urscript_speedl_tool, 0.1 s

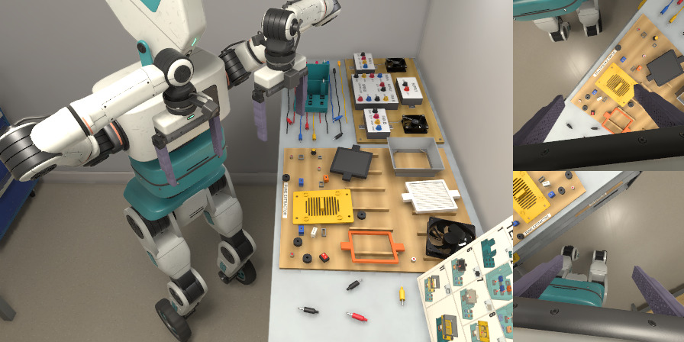R -185 665 725, 0 100 0, -72 0 -69, 128. L 25 651 852, 0 100 0, 72 0 69, 128. Base. Camera 993, -4 69 72, 100 6 0

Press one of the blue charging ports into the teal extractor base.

speedl(in_tool([0.000, 0.000, 0.000, 0.00, 0.00, 0.00]), a=5) # right
rq_move(0) # right
speedl(in_tool([0.000, 0.000, 0.000, 0.00, 0.00, 0.00]), a=5) # left
rq_move(0) # left
set_base([0.107, 0.007, 0.54])
